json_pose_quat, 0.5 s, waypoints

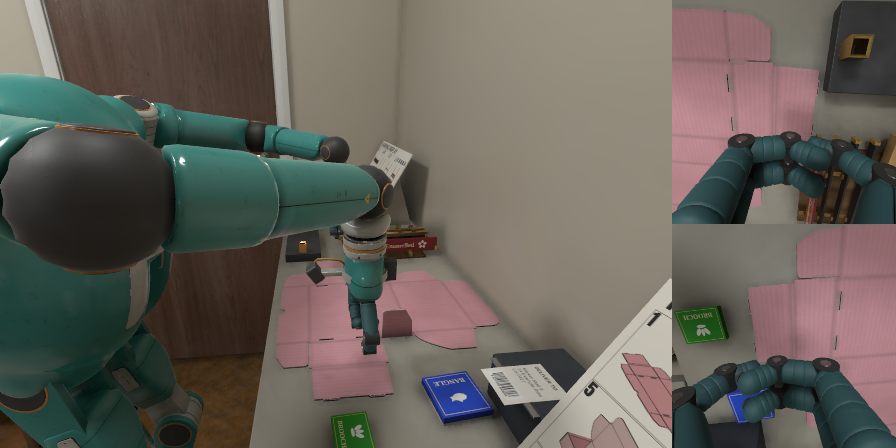R 506 -197 78, 1 6 -100, 1 100 6, 0, tips 0 -31 129, 12 -22 97, -12 -22 97. L 501 194 77, 0 -6 -100, 1 100 -5, 0, tips 0 31 129, 12 21 97, -12 21 97. Base. Camera 430 -646 425, 8 94 -33, 100 -9 -2
{"right": {"position": [0.506, -0.197, 0.078], "rotation": [0.004, 0.005, 1.000, 0.028], "gripper": 0.000, "thumb": [0.000, -0.031, 0.129], "index": [0.012, -0.022, 0.097], "middle": [-0.012, -0.022, 0.097]}, "left": {"position": [0.501, 0.194, 0.077], "rotation": [0.001, 0.006, 1.000, -0.028], "gripper": 0.000, "thumb": [0.000, 0.031, 0.129], "index": [0.012, 0.021, 0.097], "middle": [-0.012, 0.021, 0.097]}, "base": [0.000, 0.000, 0.000]}

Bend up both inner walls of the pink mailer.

{"right": {"position": [0.499, -0.220, 0.071], "rotation": [0.001, 0.004, 1.000, 0.008], "thumb": [0.000, -0.031, 0.130]}, "left": {"position": [0.492, 0.218, 0.071], "rotation": [-0.002, 0.005, 1.000, -0.008], "thumb": [0.000, 0.031, 0.130], "index": [0.012, 0.022, 0.097], "middle": [-0.012, 0.022, 0.097]}}
